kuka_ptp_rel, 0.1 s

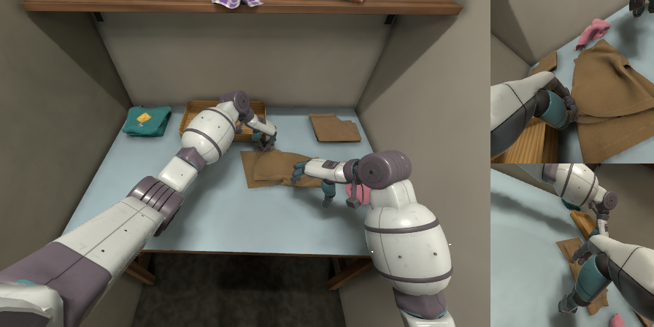R joints 13 22 -4 124 45 -86 -24, 520 -174 920, 4 3 -100, 67 74 5, 100, tips 21 -2 153, 30 118 154, 6 118 154. L joints 54 7 -31 59 56 -75 -57, 784 -19 829, -1 1 -100, -22 98 2, 0, tips 21 -54 150, 30 -68 154, 6 -67 152. Torso joints 555. Base. Camera 123 6 1529, 63 5 -78, 8 -100 0

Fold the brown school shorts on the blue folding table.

L: PTP_REL {A1 -0.02, A2 0.09, A3 0.04, A4 0.48, A5 -0.13, A6 -0.17, A7 0.54}
